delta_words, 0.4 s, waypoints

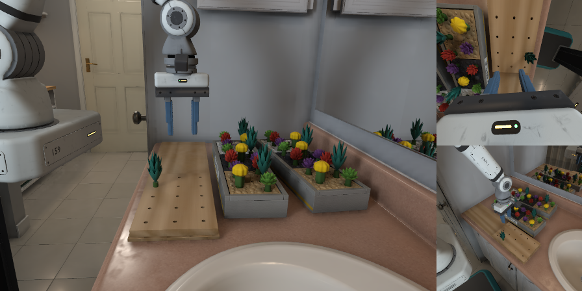R -76 154 648, 0 100 0, -98 0 -21, 41. Base. Camera 302, 1 28 96, 100 -2 0

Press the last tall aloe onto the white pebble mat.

R left 57 down 20 near 24 tipaway 0 B500500500
